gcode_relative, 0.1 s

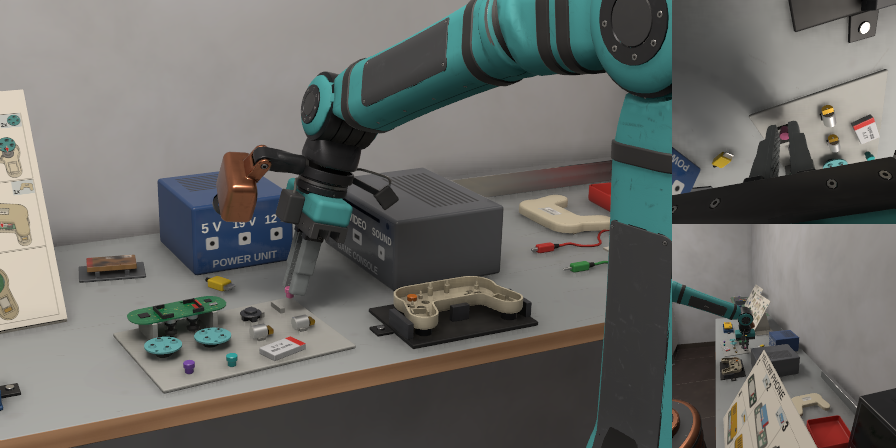R 590 131 42, 1 27 -96, -100 1 0, 12. Camera -591 572 542, 87 -37 -32, -39 -92 1

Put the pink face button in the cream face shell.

G91 G1 X0.0 Y0.5 Z1.0 A0.0 B0.0 C0.0 S10.1
